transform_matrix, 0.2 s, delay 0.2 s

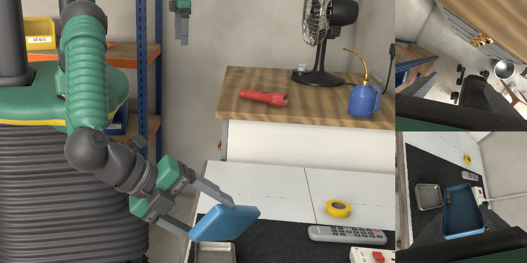R 292 -743 154, 80 4 -60, 60 -14 79, 84. L 419 218 307, 0 0 -100, 0 -100 0, 110. Base. Camera 101 -1425 606, 21 90 -37, 98 -22 3
right matrix: 0.051 0.600 0.799 0.292 0.990 -0.138 0.040 -0.743 0.134 0.788 -0.600 0.154; gripper: 0.084
left matrix: 1.000 0.000 -0.002 0.419 0.000 -1.000 0.002 0.218 -0.002 -0.002 -1.000 0.307; gripper: 0.110
base: 0.000 0.000 0.000

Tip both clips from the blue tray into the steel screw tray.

right matrix: 0.061 0.478 0.876 0.289 0.991 0.072 -0.108 -0.730 -0.115 0.875 -0.470 0.134; gripper: 0.074
left matrix: 1.000 0.000 -0.002 0.418 0.000 -1.000 0.000 0.219 -0.002 0.000 -1.000 0.307
base: 0.000 0.000 0.001
